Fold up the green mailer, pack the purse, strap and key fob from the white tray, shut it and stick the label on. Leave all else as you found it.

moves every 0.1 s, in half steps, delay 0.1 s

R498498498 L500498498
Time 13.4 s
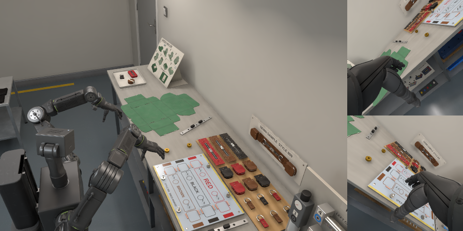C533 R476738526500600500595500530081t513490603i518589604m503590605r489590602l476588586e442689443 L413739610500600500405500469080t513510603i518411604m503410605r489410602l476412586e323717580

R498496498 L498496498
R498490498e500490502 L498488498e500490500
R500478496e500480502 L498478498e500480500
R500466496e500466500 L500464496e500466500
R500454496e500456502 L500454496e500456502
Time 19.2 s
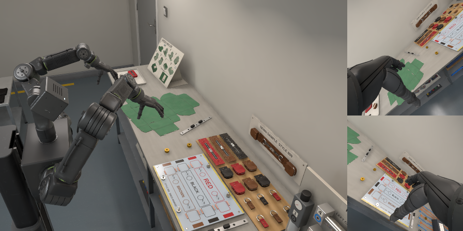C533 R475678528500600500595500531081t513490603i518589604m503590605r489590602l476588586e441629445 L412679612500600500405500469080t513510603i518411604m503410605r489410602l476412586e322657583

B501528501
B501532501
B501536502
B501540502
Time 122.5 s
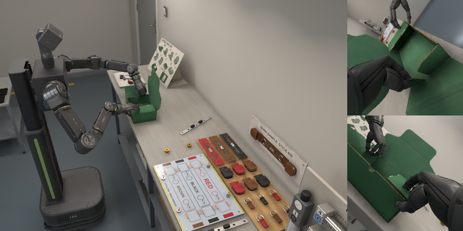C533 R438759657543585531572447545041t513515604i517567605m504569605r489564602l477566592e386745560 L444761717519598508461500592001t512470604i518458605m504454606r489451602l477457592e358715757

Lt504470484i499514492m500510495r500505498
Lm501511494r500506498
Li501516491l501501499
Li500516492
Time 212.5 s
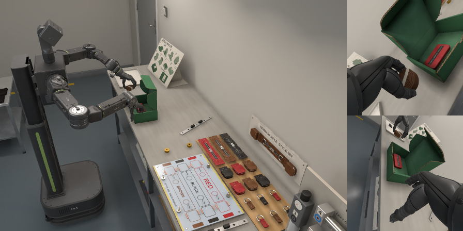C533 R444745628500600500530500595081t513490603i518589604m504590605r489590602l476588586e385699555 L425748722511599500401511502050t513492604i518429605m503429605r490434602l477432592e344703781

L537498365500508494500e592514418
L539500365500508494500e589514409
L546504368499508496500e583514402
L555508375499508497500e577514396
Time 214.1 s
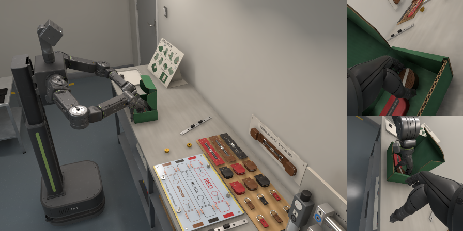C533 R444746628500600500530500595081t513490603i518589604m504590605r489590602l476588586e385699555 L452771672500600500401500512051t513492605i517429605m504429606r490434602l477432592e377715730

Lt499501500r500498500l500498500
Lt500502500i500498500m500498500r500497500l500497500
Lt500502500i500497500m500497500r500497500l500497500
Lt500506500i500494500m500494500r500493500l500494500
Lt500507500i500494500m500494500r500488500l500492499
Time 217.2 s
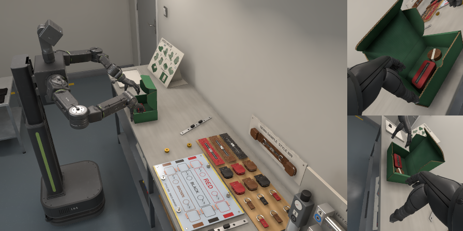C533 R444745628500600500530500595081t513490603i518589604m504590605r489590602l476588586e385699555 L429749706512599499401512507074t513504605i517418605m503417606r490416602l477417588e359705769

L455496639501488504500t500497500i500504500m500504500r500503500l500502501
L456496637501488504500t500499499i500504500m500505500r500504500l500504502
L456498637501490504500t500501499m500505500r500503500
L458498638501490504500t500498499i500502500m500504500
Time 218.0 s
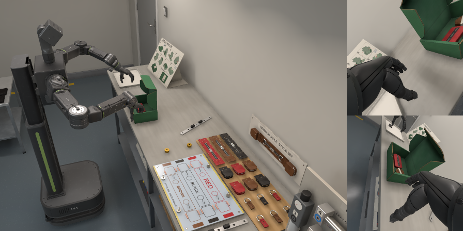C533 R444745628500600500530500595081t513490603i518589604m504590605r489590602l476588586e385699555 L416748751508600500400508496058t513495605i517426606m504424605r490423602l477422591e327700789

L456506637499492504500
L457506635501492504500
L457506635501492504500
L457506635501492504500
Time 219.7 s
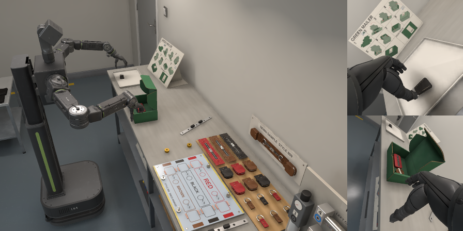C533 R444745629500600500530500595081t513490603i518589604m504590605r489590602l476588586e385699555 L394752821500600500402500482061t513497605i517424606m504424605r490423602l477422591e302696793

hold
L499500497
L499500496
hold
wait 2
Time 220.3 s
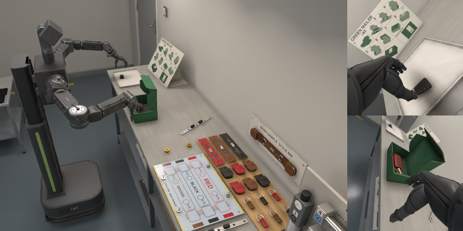C533 R444745629500600500530500595081t513490603i518589604m504590605r489590602l476588586e385699555 L394752821500600500402500482061t513497605i517424606m504424605r490423602l477422591e302696793

hold
L498498499
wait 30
L499538497500494500500
L499574497500488500500
L499598497500486500500
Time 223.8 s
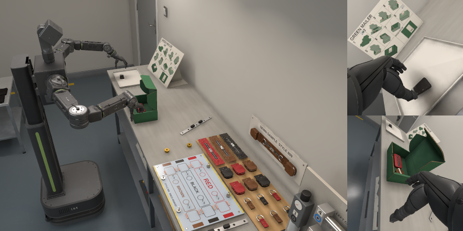C533 R444745629500600500530500595081t513490603i518589604m504590605r489590602l476588586e385699555 L394755821500600500402500481061t513497605i517424606m504424605r490423602l477422591e302697793

L498596499501488498500
L498578499501492498500
L496560499
L499536497
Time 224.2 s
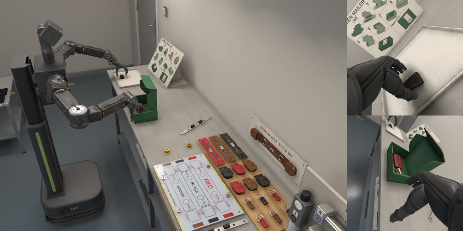C533 R444745629500600500530500595081t513490603i518589604m504590605r489590602l476588586e385699555 L394770821500600500403500475061t513497605i517424606m504424605r490423602l477422591e305701792

hold
hold
Lt500499500i500502500m500503500r500502500l500502501
L498498499t500497500i500504500m500505500r500504500l500505501
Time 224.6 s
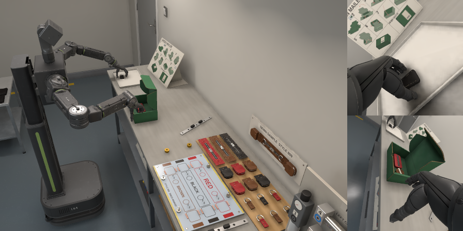C533 R444745629500600500530500595081t513490603i518589604m504590605r489590602l476588586e385699555 L394773821500600500403500474061t513497605i517424606m504424605r490423602l477422591e306702792

Lm500505500r500505500
Lt500497500i500504500m500505500r500505500l500505500
Lt500497500i500504500m500505500r500505500l500504500
Lt500497500i500504500m500505500r500505500l500505500
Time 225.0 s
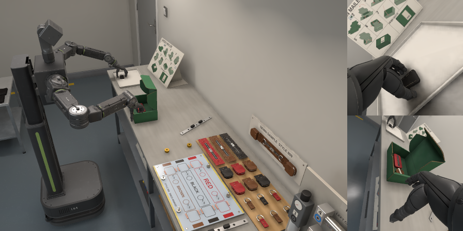C533 R444745629500600500530500595081t513490603i518589604m504590605r489590602l476588586e385699555 L394773821500600500403500474052t513495605i517428606m504430605r490429602l477429592e306702792

Lt500497500i500504500m500505500r500505500l500505500
Lt500496500i500504500m500505500r500505500l500504500
Li500505500m500505500r500505500l500504500
Lt500496500i500505500m500505500r500505500l500505500
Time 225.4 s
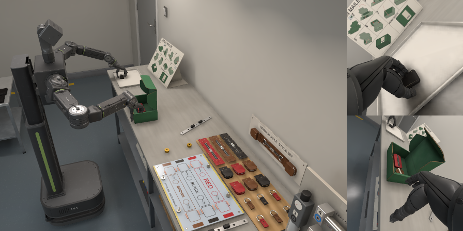C533 R444745629500600500530500595081t513490603i518589604m504590605r489590602l476588586e385699555 L394773821500600500403500474043t513491605i517433606m504436605r490435602l477434592e306702792

Lt500495500i500506500m500505500r500505500l500505500
Li500506500m500505500r500505500l500505500
Lt500495500i500506500m500505500r500505500l500505500
Lt500495500i500506500m500505500r500505500l500505500
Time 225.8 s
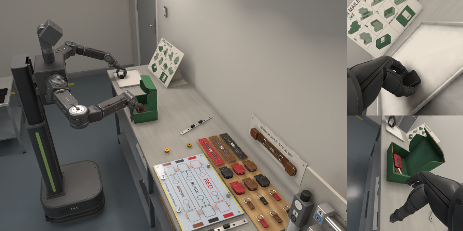C533 R444745629500600500530500595081t513490603i518589604m504590605r489590602l476588586e385699555 L394773821500600500403500474032t513486605i517440606m504442606r490441602l477440592e306702792

Lt500499500i500506500m500500499r500505500l500505500
Lt500495499i500502499m500501499r500506500l500505500
Lt500490498i500504499m500502499
Lt501484497i500505498m500504499r500502499
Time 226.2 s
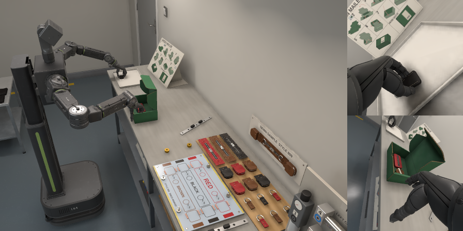C533 R444745629500600500530500595081t513490603i518589604m504590605r489590602l476588586e385699555 L394773821500600500403500474030t513487605i517443606m504443605r490446603l477446592e306702792

Li500506498r500503499
Li500507498
Lt500487498r500502499
hold
Lt499487498r500502499
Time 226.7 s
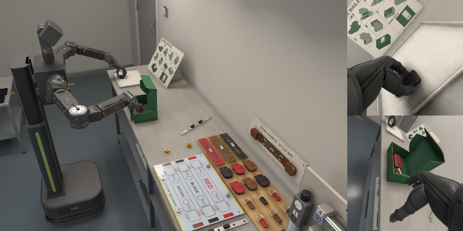C533 R444745629500600500530500595081t513490603i518589604m504590605r489590602l476588586e385699555 L394773821500600500403500474029t514485605i517443605m504444605r489446602l477448592e306702792

hold
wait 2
L500464494
L503430486
L506392472
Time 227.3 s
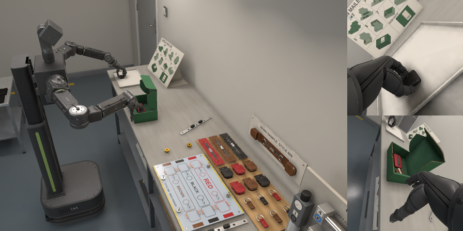C533 R444745629500600500530500595081t513490603i518589604m504590605r489590602l476588586e385699555 L394772821500600500403500474029t513485605i517443605m504444605r489447602l477448592e306702792

L509382457
L520404424500504500500
L530438396501508498500
L538468373501510496500e516492502
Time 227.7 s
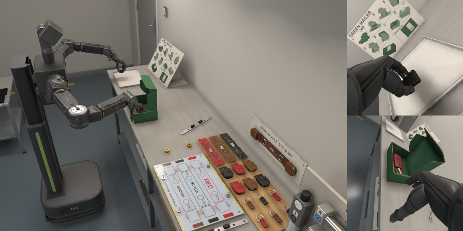C533 R444745629500600500530500595081t513490603i518589604m504590605r489590602l476588586e385699555 L396755814501600500403501475029t513485605i518443605m504443605r489448602l477448592e302697793

L540482363499512496500m500505498r500499500e521494501
L539488359499512496500e532498501
L540490357499514496500e542500500
L540490357499514496500
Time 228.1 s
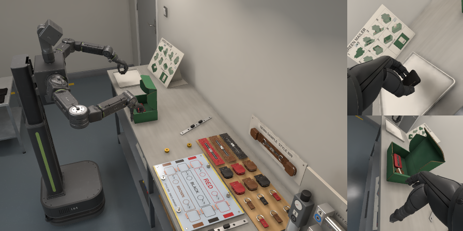C533 R444745629500600500530500595081t513490603i518589604m504590605r489590602l476588586e385699555 L403751793502600501402503481029t512485605i518443605m503444605r489447602l477448592e304696793

L542490358500514494500
L540490357500514494500
L540490357500514494500
L540490357499512496500
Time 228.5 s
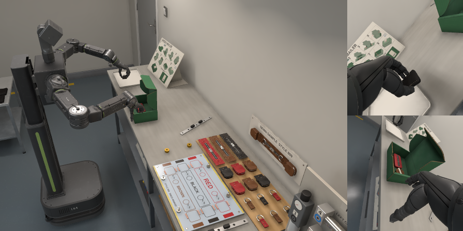C533 R444745629500600500530500595081t513490603i518589604m504590605r489590602l476588586e385699555 L410750770505600501401505488029t512485605i518443605m503444605r489447602l477448592e313697792

L541490360499512496500e593512478
L541492360499512496500e597508473
L539494359500512494500
L539496359498512493500
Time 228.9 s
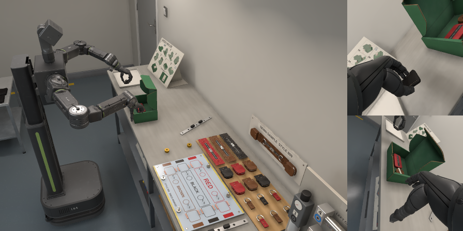C533 R444745628500600500530500595081t513490603i518589604m504590605r489590602l476588586e385699555 L417748747508600501400508495029t512485605i518443605m503444605r489447602l477448592e328699789

L540496357498512493500
L540498357498512493500e605520437
L539500359499510491500e604518428
L541500360499510491500e599514423
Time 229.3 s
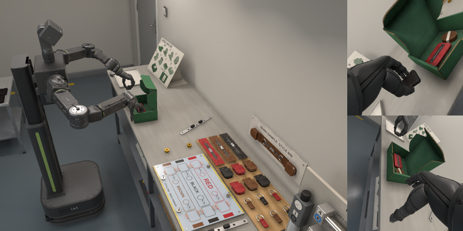C533 R444745628500600500530500595081t513490603i518589604m504590605r489590602l476588586e385699555 L424748724511599500401511502029t512485605i518443605m503444605r489447602l477448592e345702781

L544500363500508494500e596514413
L565510383501498498500e595518400
L583524408500484506500e590518390
L584546441498470512500e576520391
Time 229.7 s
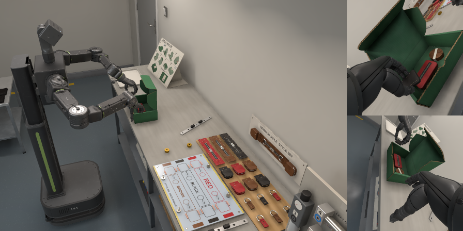C533 R444745628500600500530500595081t513490603i518589604m504590605r489590602l476588586e385699555 L432749702514599500401514506029t512485605i518443605m503444605r489447602l477448592e361705767

L571564468498464516500t502487498r500499501e558526402
L546574489498464518500
L529576502498468516500
L513568507499478510500r500501500
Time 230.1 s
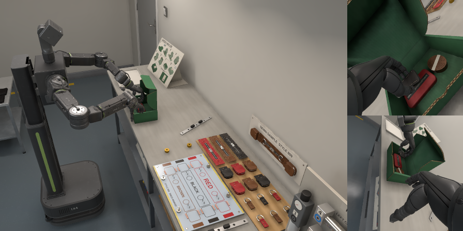C533 R444746628500600500530500595081t513490603i518589604m504590605r489590602l476588586e385699555 L444758694505600501401505488029t513484605i518443605m503444605r489446602l477448592e372708751

L504558506t500490499i500505499m500504499
L499538504t500497500i500502500m500501500r500501500
L499518504500498500500t500501500i500499500m500499500r500499500l500499500
Lt500501500i500499500m500498500r500498500l500498500
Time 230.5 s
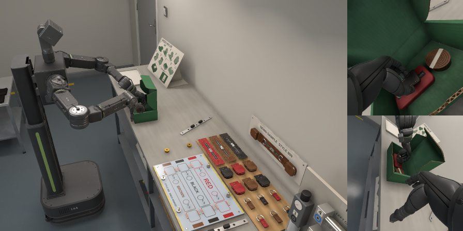C533 R444746628500600500530500595081t513490603i518589604m504590605r489590602l476588586e385699555 L446768694500600500402500479029t513485605i518442605m503444605r489447602l477448592e373713746

Lt500502500i500498500m500498500r500497500l500497500
L497500501t500502500i500497500m500497500r500496500l500497500
Lt500505500i500493500m500493500r500492500l500493500
Lt500506500i500490500m500489500r500489500l501488500
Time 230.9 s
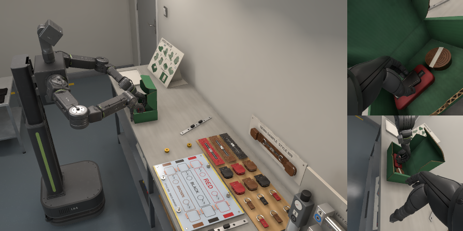C533 R444746628500600500530500595081t513490603i518589604m504590605r489590602l476588586e385699555 L446769694500600500402500479034t513487605i518440606m503441605r489444602l476445592e373714746

Lt499503500r500490500l499485500
Lr500492500l500489500
hold
hold
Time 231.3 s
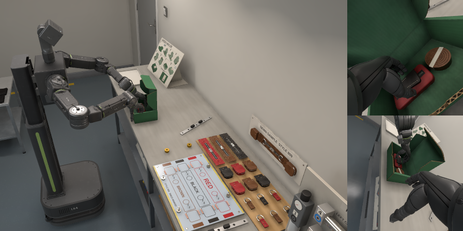C533 R444746628500600500530500595081t513490603i518589604m504590605r489590602l476588586e385699555 L446769694500600500402500479048t513492605i518431606m503431606r489432602l476430592e373714746

hold
hold
hold
hold
L497498503
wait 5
L494462500
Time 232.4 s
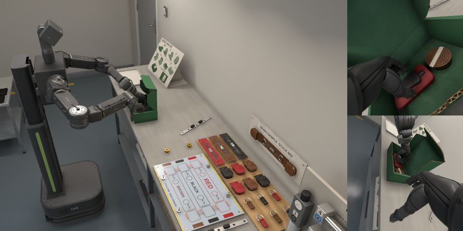C533 R444746628500600500530500595081t513490603i518589604m504590605r489590602l476588586e385699555 L446769694500600500402500479048t512491605i518430606m503430605r489430602l476428592e372714746

L488430498499504497500e505454517
L478420496500514494500e503438529
L470432494502524488500t500501500i500498500m500498500r500498500l500498500e492444540
L464446494501530485500e485462543
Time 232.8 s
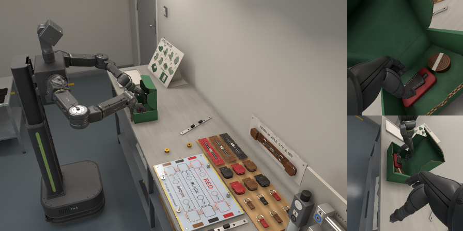C533 R444746628500600500530500595081t513490603i518589604m504590605r489590602l476588586e385699555 L444759694502600500402502483048t512491605i518430606m503430605r489430602l476428592e373709749

L459450496501530485500t500504500i500496500m500496500r500496500l500496499
L447440505500518494500t500509500i500492500m500492500r500491500l500493498
L438434514499504502500t500514500i500487500m500487500r500488500l500489496e482444538
L448446516501496504500t500515498i500487499m500484500r500487500l500489495e489444526
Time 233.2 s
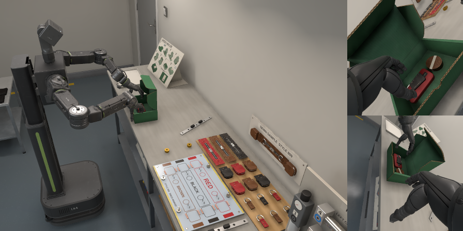C533 R444746628500600500530500595081t513490603i518589604m504590605r489590602l476588586e385699555 L438750694509600500400509496061t512497605i518424606m503424606r489423603l476422591e370703756

Ll500492496e496456511
Li500495499r500493499
L495496502
hold
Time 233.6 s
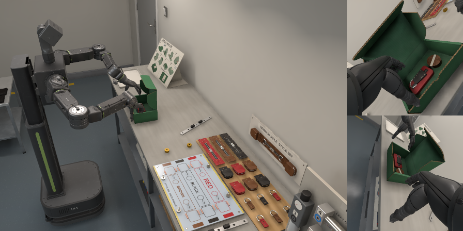C533 R444746628500600500530500595081t513490603i518589604m504590605r489590602l476588586e385699555 L433745695507600501400508494080t512510603i518411604m503410606r489412602l476413586e368695760

hold
hold
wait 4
R508504513507488498500t500501501i500498501m500498500r500498500l500499501 L490454486499502496500e505456491
R520510526516476497500t500503501i500496501m500496500r500496500l500497502 L485410471500502489500e503400486
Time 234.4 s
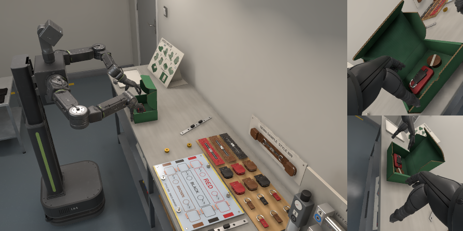C533 R444746628500600500530500595081t513490603i518589604m504590605r489590602l476588586e385699555 L433745695507600501400507494080t512510603i518413605m503410606r489410602l476412586e368695760

R530516534522468497500 L485374465500504487500e499364478
R534518537524466498500t500505501i500496501l500499501 L489368471501502490500e489362477
R535516538524464498500t500505501r500497500l500498501 L497378484e486392480
R535518540523464495500t500510502i500496501m500498500r500495500l500497502 L504394495e483424488
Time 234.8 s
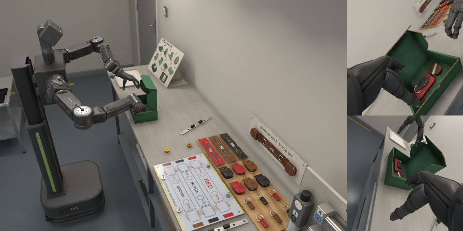C533 R449748633500599510515490598080t513493604i517585605m504586605r489586602l476585587e390702559 L431729690513599501401513496080t512510603i518413605m503410606r489410602l476412586e368677757

R537516540523464495500t500503500i500497500m500495500 L509416503e488454492
R534520542522466497500t500507501i500497501m500497501 L514436507499500502500e494474494
R520524545518474498500t500498499i500501499m500498500 L530460511498500506500e501488490
R505532546511484498500t500502500i500499500m500498500 L549482517499502510500
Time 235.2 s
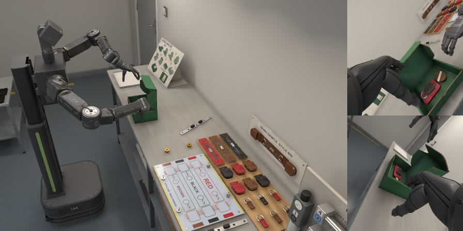C533 R455751640498597523495477597069t513500605i517581606m504582605r489582602l476582589e397708568 L433714690513599501401514496080t512510603i518413605m503410606r489410602l476412586e366667755

R494536540t500510501i500495501m500496500 L572494523499502515500
R492536529t499498500i500501500m499500500 L591502530500500519500
R492536516i500501499m499500500 L593512531499500521500
R495534509m500501500 L586520528499500521500
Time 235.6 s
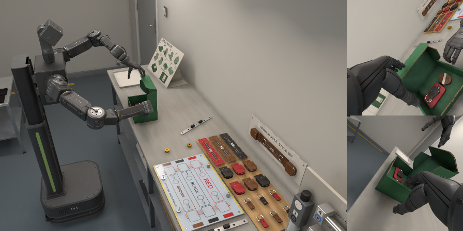C533 R455756646496596528488472595062t513505606i517579607m504580605r489581602l476582589e400713573 L443712693506600500400506497080t512510603i518413605m503410606r489410602l476412586e369668752

R495524502t500496499 L567528521500500519500
L548532513499500515500
L530536504500500511500
R497512503 L519538500500500506500
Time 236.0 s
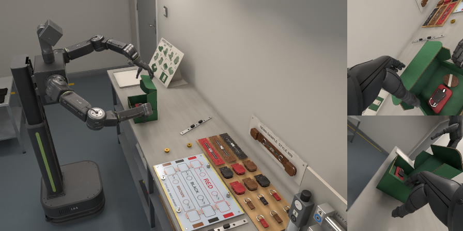C533 R455759647497596529488471595072t512498605i517582605m503583604r489581602l476582589e400714574 L455715696494600500400494497080t512510603i518413605m503410606r489410602l476412586e375674743

Rm501497502 L511532498
Ri500498501 L506526496499498502500
Rm501496503 L501518496
L499512497499500502500
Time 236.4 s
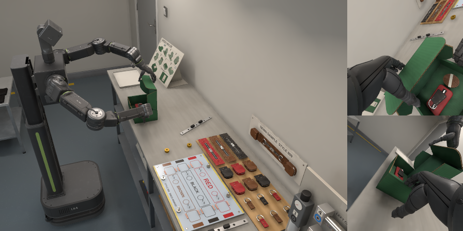C533 R455759647497595530488470595072t512498605i517582605m503583604r489581602l476582589e400715574 L458721696490600499401490497080t512510603i518413605m503410606r489410602l476412586e377677740

Ri501498500 L492508497
L486506497e499496504
Rm500496502 L478506496e494490511
L468508493
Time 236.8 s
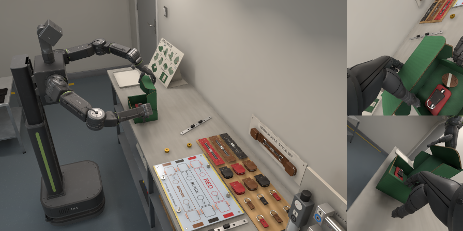C533 R455759647497595530488470595071t512498605i518580605m503582605r489581602l476582589e400715574 L457723695490599499401490497080t512510603i518413605m503410606r489410602l476412586e377678740

L458514492i500498499
L450522487500500500500m500501499r500501500
Rm501495502 L448534484501500498500
Ri499500500 L449544482500500494500t500497501i500501500m500504500r500503500l500502501
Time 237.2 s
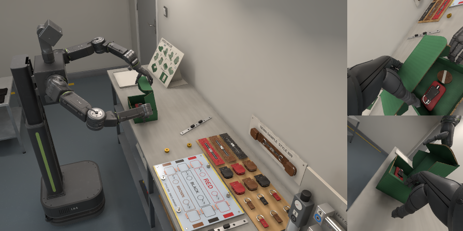C533 R455759647497595530488470595071t512498605i518580605m503582605r489581602l476582589e400715574 L451725693490600499401490496080t512510603i518412605m503410605r489410602l476412586e375677743

L455554482500500487500
Ri499501500 L464558483500500483500t500495501
L475546487501500485500t500493502i501503500
Ri500501500m501495502
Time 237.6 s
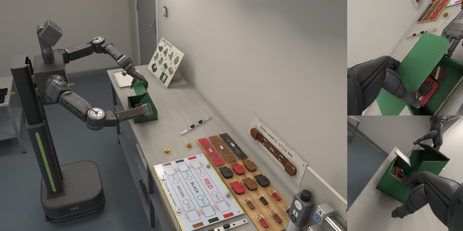C533 R455759647497595530488470595071t512498605i517580605m503581605r489581602l476582589e400715574 L444732690497600500400497496080t513511603i517412604m503414605r489413602l476414587e374678748

Lt500493502i502504501
Lt500492502i502505501l500501500
Lt500491502i502505501
Li503505500l501501501
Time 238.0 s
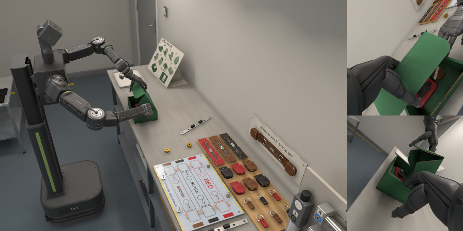C533 R455759647497595530488470595071t512498605i517581605m503581605r489581602l476582589e400715574 L443735689502600500400502495080t513510603i516412604m503413605r489413602l476415587e373679749

L500506500t500492502
Lt500492502i503504500
Li503505501l500499500
Lt499495500i503506502m501502500
